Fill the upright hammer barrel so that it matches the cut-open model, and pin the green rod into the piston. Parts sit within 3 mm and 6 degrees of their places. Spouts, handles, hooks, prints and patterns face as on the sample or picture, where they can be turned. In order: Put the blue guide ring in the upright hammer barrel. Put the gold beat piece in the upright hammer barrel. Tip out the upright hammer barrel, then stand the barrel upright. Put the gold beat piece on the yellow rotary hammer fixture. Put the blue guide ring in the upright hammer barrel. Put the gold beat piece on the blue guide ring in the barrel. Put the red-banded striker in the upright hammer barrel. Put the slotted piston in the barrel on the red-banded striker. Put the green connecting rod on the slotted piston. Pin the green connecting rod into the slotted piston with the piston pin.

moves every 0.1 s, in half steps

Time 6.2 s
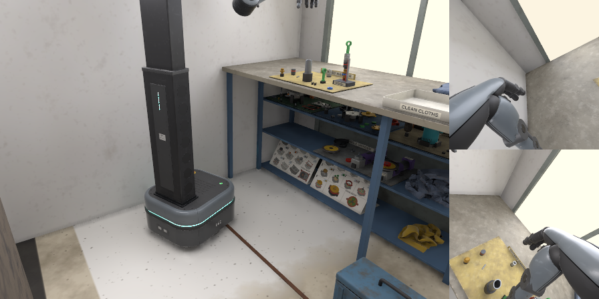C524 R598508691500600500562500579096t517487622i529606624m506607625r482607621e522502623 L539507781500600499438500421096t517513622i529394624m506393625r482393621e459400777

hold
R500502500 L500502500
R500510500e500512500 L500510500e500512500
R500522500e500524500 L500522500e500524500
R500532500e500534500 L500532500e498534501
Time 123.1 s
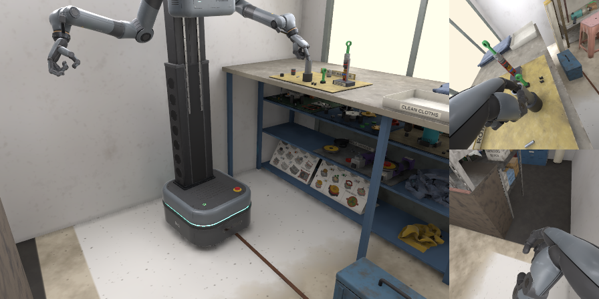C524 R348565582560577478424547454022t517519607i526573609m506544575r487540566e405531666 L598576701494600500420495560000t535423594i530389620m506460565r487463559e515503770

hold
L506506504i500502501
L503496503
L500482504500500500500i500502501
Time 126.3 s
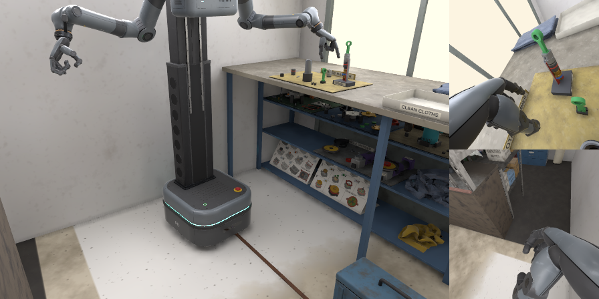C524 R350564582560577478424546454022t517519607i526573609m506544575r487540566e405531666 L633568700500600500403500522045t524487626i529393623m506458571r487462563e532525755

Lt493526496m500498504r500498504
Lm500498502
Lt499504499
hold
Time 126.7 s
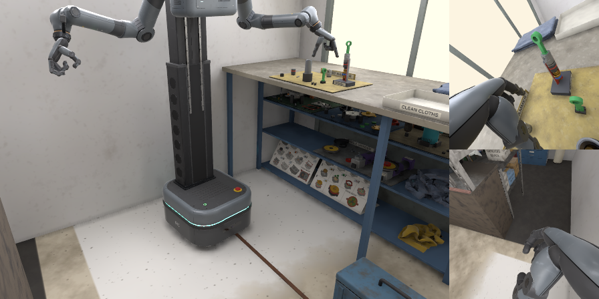C524 R348565582560577478424546454022t517519607i526573609m506544575r487540566e404531666 L632567700501600500403501522070t518512622i529394624m506456575r487460567e531525755

hold
hold
L497498499507502497500t499495502i499505502
L487490494516504492500t499489502i499511502
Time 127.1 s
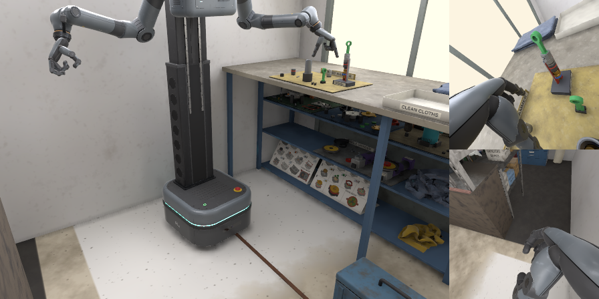C524 R348564582560577478424546454022t517519607i526573609m506544575r487540566e405531666 L632567700501600501403501523071t517513622i529395624m506456575r487460567e532525755

L477492492525504488500i499511501
L469496491528506485500t500489500i499511498
L463496489530508484500t500490495i499509494
L463498489530506484500t500490491i499511488
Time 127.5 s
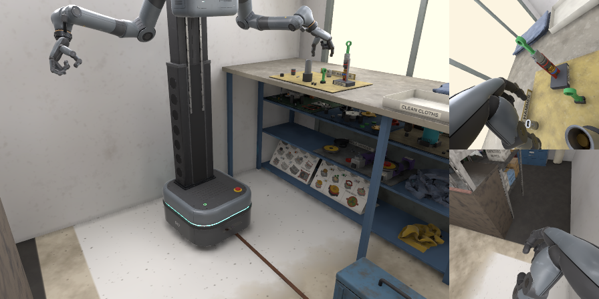C524 R349564582560577478424546454022t517519607i526573609m506544575r487540566e404531666 L627565698512597523404506528047t517497623i527412623m506456575r487460567e529525756

L466502490530506482500t500488485i499510486
L468506489531508481500t500493496i500502500e507502497
L470508488530508482500t500500499i500500499e512502498
L472510489530506482500t500499497i500501498e510504494
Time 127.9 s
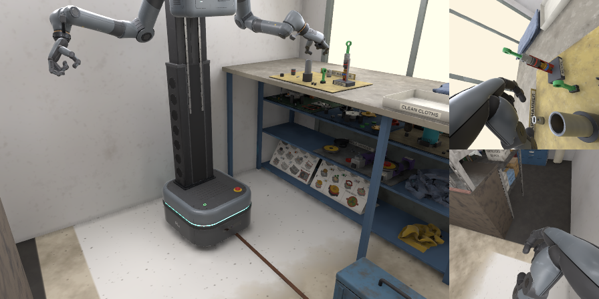C524 R348565582560577478424546454022t517519607i526573609m506544575r487540566e405531666 L620565696526588541407511534033t517487613i527419616m506456575r487460567e529525756

L473512491529506480500t501497498i500505496m500500499r500500499e507506491
L475512490529506480500t500500497i500500498m500500501r500499500
L476514492527506481500t500501500i500500499m500500501r500499500
L478516493523506482500t500496500i500504499m500500498r500500498
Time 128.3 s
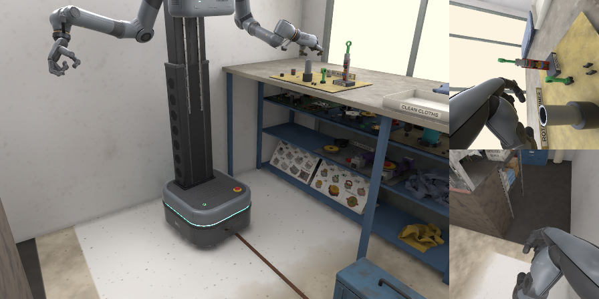C524 R348565581560577478424546454022t517519607i526573609m506544575r487540566e406531666 L613566693542569559411517542031t517486611i527421611m506456575r487459566e530526754

L486522497518504486500t500500499i500500499m500500499r500501500
L494526500512504491500t500496499i500503499m500500499r500501499
L498518501505502496500t501494498i500505498m500500497r500500497
Lt500501500i500499500m500500501r500500501
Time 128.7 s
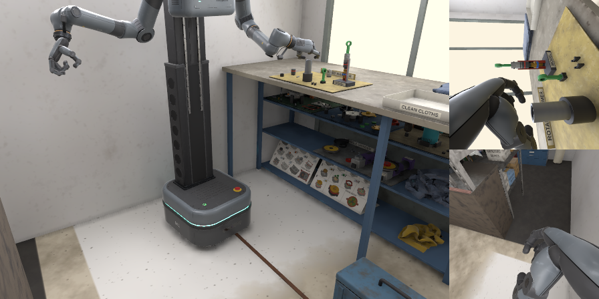C524 R349564582560577478424546454022t517519607i526573609m506544575r487540566e406531667 L610569692548559564414520547027t517484610i527424610m506456574r487460565e530527753

Lt500503498i501497499
hold
hold
hold
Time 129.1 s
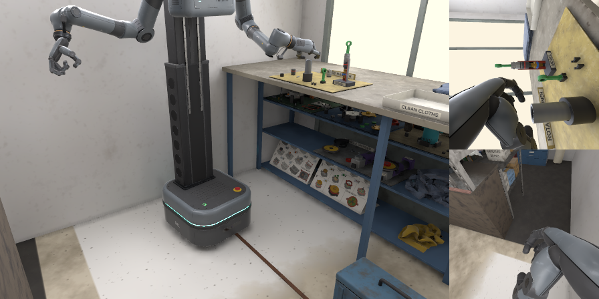C524 R348564582560577478424546454022t517519607i526573609m506544575r487540566e406531666 L610569692548559564414520546029t517485608i527422609m506456575r487460567e530527753

hold
hold
hold
L503498503493500505500
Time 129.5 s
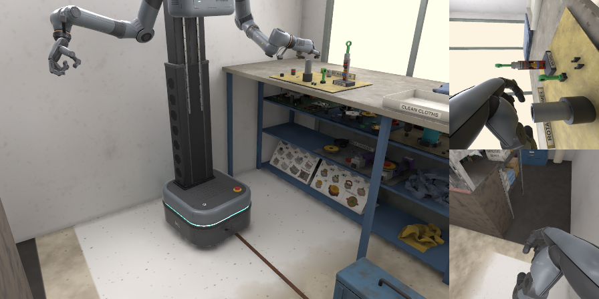C524 R348564582560577478424546454022t517519607i526573609m506544575r487540566e406531667 L610569692548559564414520546029t517485608i527422609m506456575r487460567e530527753

L501494502485498512500
L501494502479496517500
L501496502475494518500
L503498503471494520500e486498503
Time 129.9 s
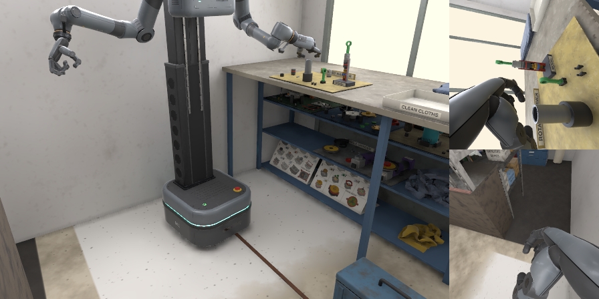C524 R348564582560577478424546454022t517519607i526573609m506544575r487540566e406531667 L610568692541571557411517542029t517485608i527422609m506456575r487460567e527526754

L503500503471494520500
L503500503471494520500
L503500503470494518500
L503500503470494518500
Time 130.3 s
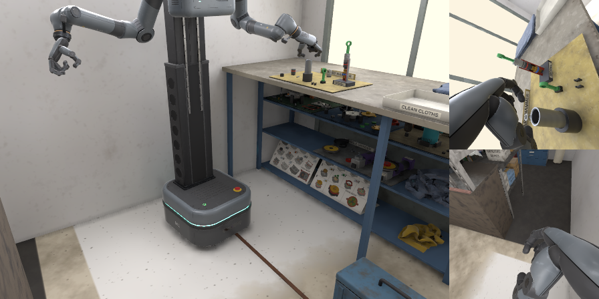C524 R348564582560577478424546454022t517519607i526573609m506544575r487540566e406531667 L610568691525589538407512534029t517485608i527422609m506456575r487460567e524525756

L501502504470494518500
L501502504470494518500
L503502503470494518500e487494505
L504502505469494519500
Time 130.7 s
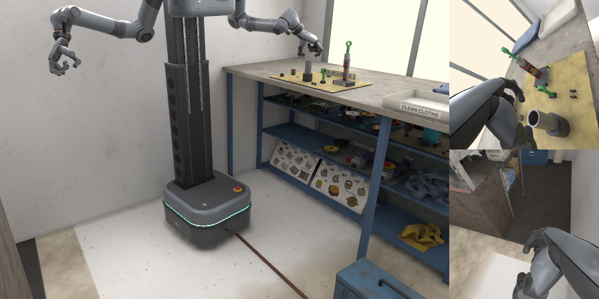C524 R348564582560577478424546454022t517519607i526573609m506544575r487540566e406531667 L609568691511598518404506527029t517485608i527422609m506456575r487460567e521524756

L504502505468494517500
L501504504470494516500
L501504504470496516500
L501504504470496516500
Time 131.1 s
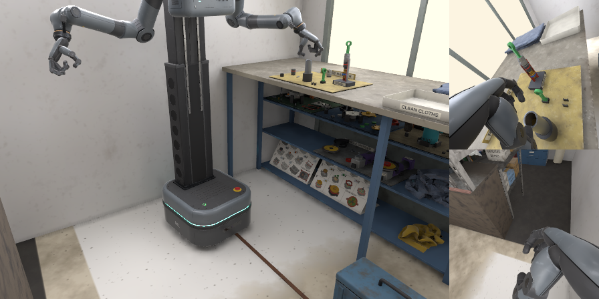C524 R348564582560577478424546454022t517519607i526573609m506544575r487540566e406531667 L609568690499600497403500523029t517485608i527422609m506456575r487460567e518523757

L502504506470494516500
L502506506468494517500
L501506504468494517500
L501506504469494514500
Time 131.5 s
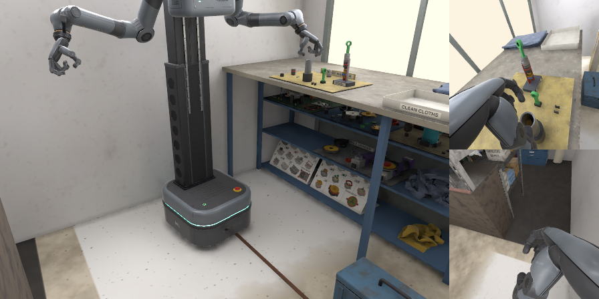C524 R348564582560577478424546454022t517519607i526573609m506544575r487540566e406531667 L609568690487594470402492520029t517485608i527422609m506456575r487460567e516522758

L501506504469494514500
L501508504467494515500
L502508506466494513500
L500508506466494513500
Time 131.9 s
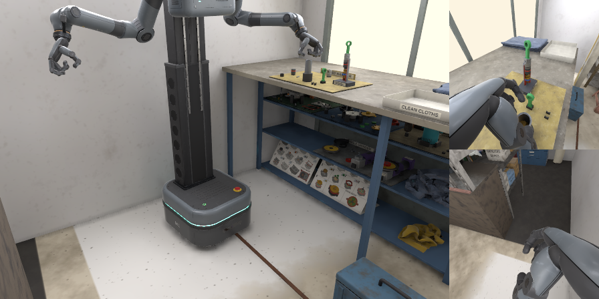C524 R348564582560577478424546454022t517519607i526573609m506544575r487540566e406531667 L609568689480582447402487518029t517485608i527422609m506456575r487460567e515521759

L500508504468494512500
L501510504470494512500
L501510504470496512500
L501514504476496509500
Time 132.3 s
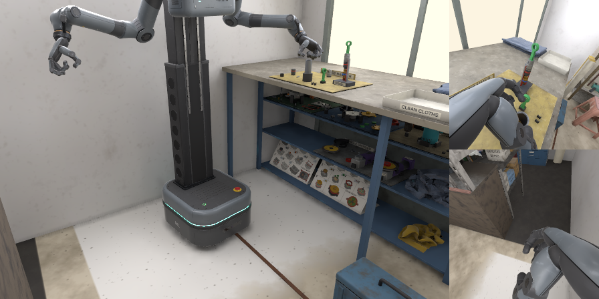C524 R348564582560577478424546454022t517519607i526573609m506544575r487540566e406531667 L608569689475565428403483517029t517485608i527422609m506456575r487460567e514522758

L501516504485498506500
L501512504493500503500
hold
hold
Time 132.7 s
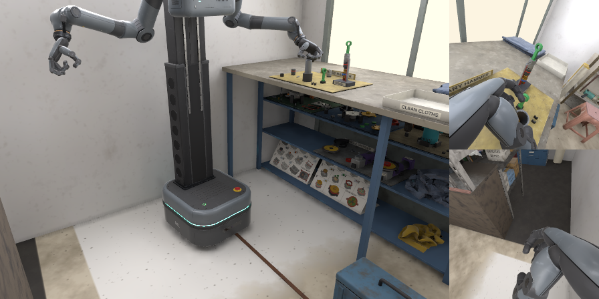C524 R348564582560577478424546454022t517519607i526573609m506544575r487540566e406531667 L608571689475559423403482518029t517485608i527422609m506456575r487460567e514523757

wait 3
L503506503
hold
hold
L501504502
hold
L501508502
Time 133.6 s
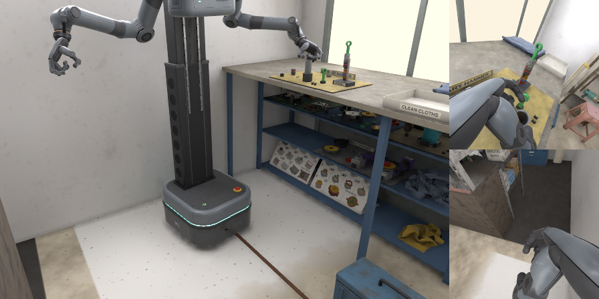C524 R348564582560577478424546454022t517519607i526573609m506544575r487540566e406531667 L609571689475559423403481518029t517485608i527422609m506456575r487460567e514523757

L501526502500498500500
L500548500
L501560502
L500562500
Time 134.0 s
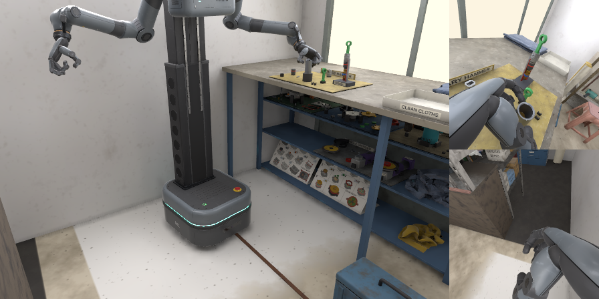C524 R348564582560577478424546454022t517519607i526573609m506544575r487540566e406531667 L608577689475559423403481517029t517485608i527422609m506456574r487460567e514526754

L500556500501500502500m500500501
L502546499
L500528500
L500512500
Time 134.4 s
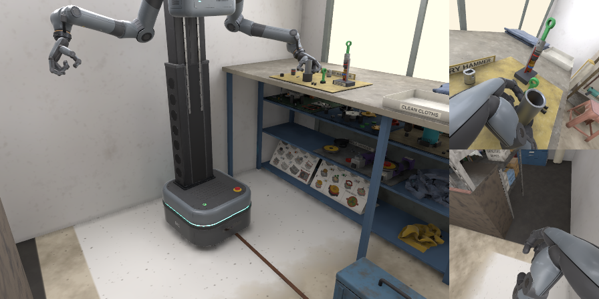C524 R349564582560577478424546454022t517519607i526573609m506544575r487540566e406531667 L609588689475559423403481517029t517485608i527422609m506456574r487460567e516529752

Lm500500502
hold
Lt500497500i500503500
Lt500495500i500505500m500500501
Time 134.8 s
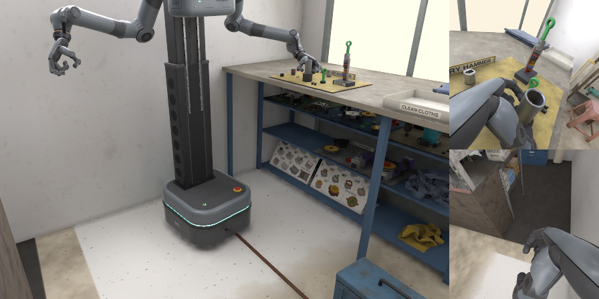C524 R348564582560577478424546454022t517519607i526573609m506544575r487540566e406531666 L608588689475559423403481517029t517485608i527423609m506456575r487460567e516529752

hold
Lt500496500i500505500
Lt500497500i500505500
Li500505500
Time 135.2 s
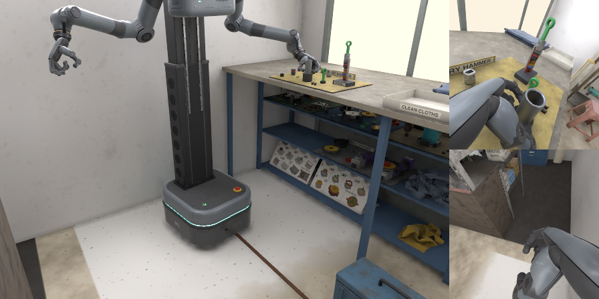C524 R348564582560577478424546454022t517519607i526573609m506544575r487540566e406531667 L609588689475559423403481517021t518480608i526428609m506456574r487460567e516529752

Lt500503500i500505500
Li500505500
Lt500496499i500503499
Lt501485496i499511494m500500498r500500498
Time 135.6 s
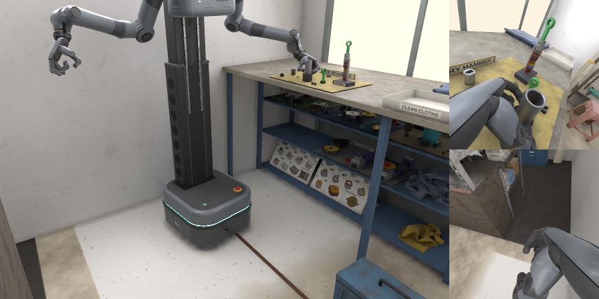C524 R348564582560577478424546454022t517519607i526573609m506544575r487540566e406531667 L609588689475559423403481517019t517481608i526433609m506457574r487460567e516529752

Lt502477492i499518489m500500497r500500497
Lt502477491i498520488m500500497
Lt503476491i498522487m500500497r500500497
Lm500500497r500500497
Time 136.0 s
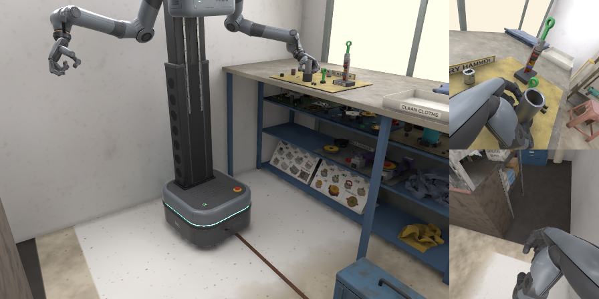C524 R348564582560577478424546454022t517519607i526573609m506544575r487540566e406531667 L608588689475559423403481517015t516476607i526433609m506456570r487460563e516529752

Lm500500497r500500497
Li498523486m500500497r500500497
hold
L501504502t505478492m500500497r500499497
L503490501
